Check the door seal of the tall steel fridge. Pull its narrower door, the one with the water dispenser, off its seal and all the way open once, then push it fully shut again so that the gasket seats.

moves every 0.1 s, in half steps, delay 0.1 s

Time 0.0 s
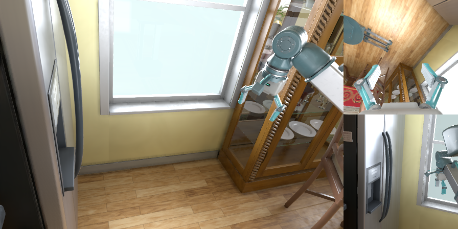C531 R578586412499599513423491563096e597541392

hold
B503500500
B510500500
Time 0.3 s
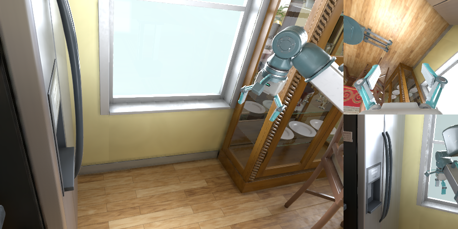C531 R578586412499599513423491563096e597541392

B521500500
B531500500
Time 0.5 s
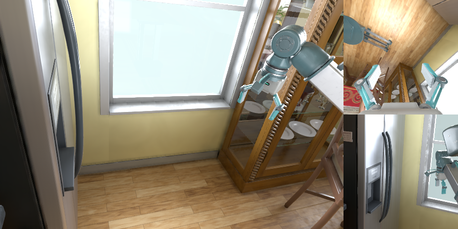C531 R577586414499599513423491563096e596541394

B541500500
B550500500
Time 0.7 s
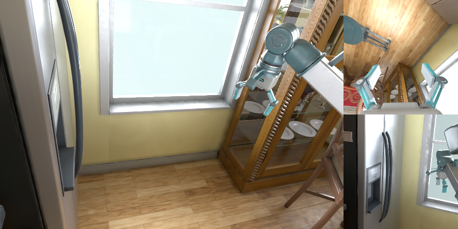C531 R575586421499599513423491563096e595541399

B557499501
B562499501
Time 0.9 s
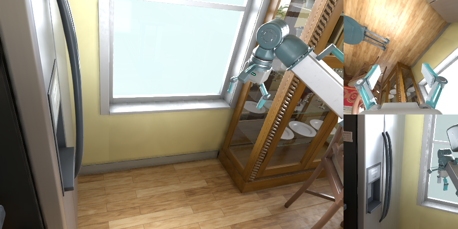C531 R571586432499599513423491563096e591541409

B566500500
B569500500
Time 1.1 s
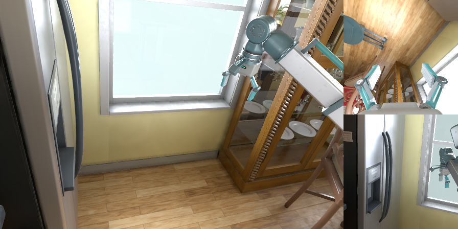C531 R568586444499599513422491562096e588541421

B570499500
B570499501
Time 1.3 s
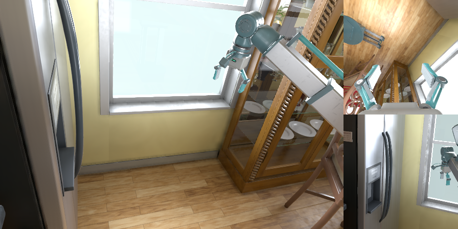C531 R563586458499599513422491562096e583541435

B567500501
B563500500
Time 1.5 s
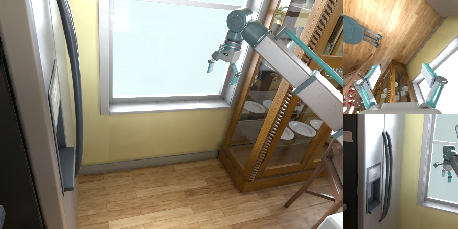C531 R558586472499599513422491562096e579541449

B558499500
B551499500
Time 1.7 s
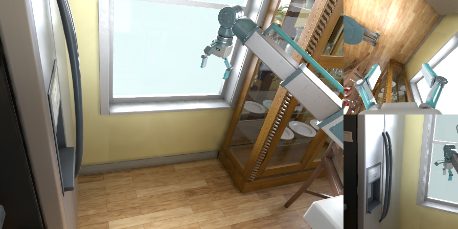C531 R554586485499599513422491562096e574541462

B543500500
B533500500
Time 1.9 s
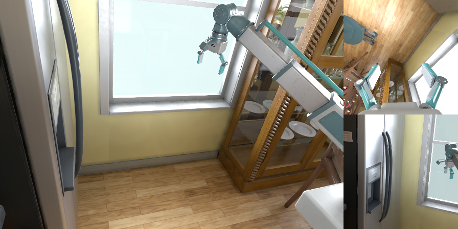C531 R551586495499599512422491562096e571541473

B524500500
B513500500
